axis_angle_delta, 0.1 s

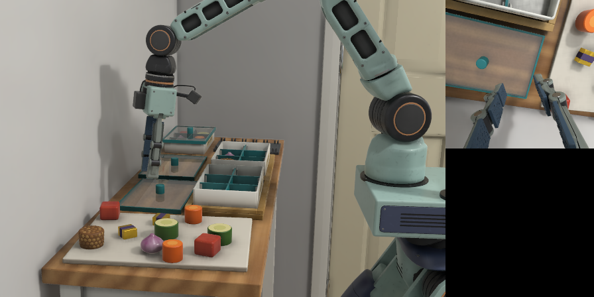R 581 37 99, 11 5 -99, -39 92 0, 50. Base. Camera 333 1313 459, 6 -97 -24, -100 -7 1

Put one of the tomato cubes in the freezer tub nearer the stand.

position: 2.8 4.5 -0.3; rotation: 0.17 -0.43 -0.89 3.9
